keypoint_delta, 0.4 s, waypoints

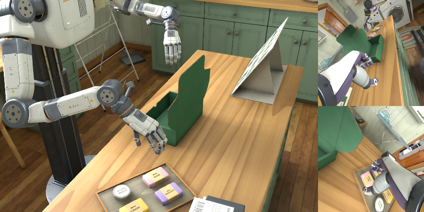R -54 708 850, 5 100 -3, 93 -6 -35, 66, tips 15 6 125, 21 87 126, 4 88 125, -13 88 121, -28 90 109. L 23 671 1409, 0 98 -22, 0 22 98, 48, tips 15 -15 124, 21 -78 125, 4 -78 125, -12 -79 121, -27 -81 109. Base. Camera 1624, -2 55 84, 100 3 0

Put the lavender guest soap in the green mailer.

R538506436522501532475497453t500500500i500499500m500500500r500500500l500500500 L500500500500499496500501505t500500500i500500500m500501500r500500500 B500500500
